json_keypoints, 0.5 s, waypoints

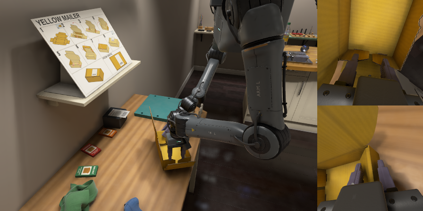R 290 -50 873, 59 43 -68, 29 -90 -31, 33. L 213 131 892, 1 0 -100, -95 -31 -1, 50. Base. Camera 195 824 1569, 12 -85 -51, -99 -14 0
{"right": {"points": [219.4, -101.6, 954.6, 282.5, -26.0, 881.1, 298.3, -74.2, 864.4]}, "left": {"points": [212.0, 131.2, 1012.2, 180.0, 120.3, 891.9, 246.2, 142.0, 892.5]}, "base": [0.0, 0.0, 0.000]}

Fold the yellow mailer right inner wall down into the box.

{"right": {"points": [206.5, -69.9, 942.4, 286.5, -44.2, 856.2, 292.7, -63.2, 858.6]}, "left": {"points": [209.4, 133.2, 1002.3, 175.8, 121.9, 882.3, 243.5, 144.1, 882.4]}, "base": [0.1, 0.1, 0.000]}
